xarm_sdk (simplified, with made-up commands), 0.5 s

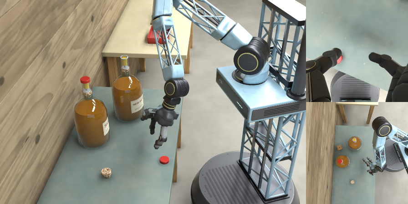R 533 36 92, 38 -3 -92, 0 -100 3, 64, tips 0 -50 175, 30 125 157, 0 37 165, -30 125 157. Camera 865 1389 1254, -20 -80 -57, -96 26 -3
arm.set_servo_cartesian([533.2, 36.2, 92.3, 177.9, -22.3, 0.7])
arm.set_gripper_position(356)
arm.move_thumb(0.0, -49.7, 174.9)
arm.move_index(30.3, 124.9, 156.6)
arm.move_middle(0.0, 37.4, 165.1)
arm.move_ring(-30.3, 124.5, 157.2)

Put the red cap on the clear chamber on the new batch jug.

arm.set_servo_cartesian([511.7, 102.8, 38.7, 178.1, -19.1, 12.4])
arm.set_gripper_position(313)
arm.move_thumb(0.0, -39.5, 162.9)
arm.move_index(30.3, 124.9, 157.6)
arm.move_middle(0.0, 38.1, 164.5)
arm.move_ring(-30.3, 124.5, 156.2)
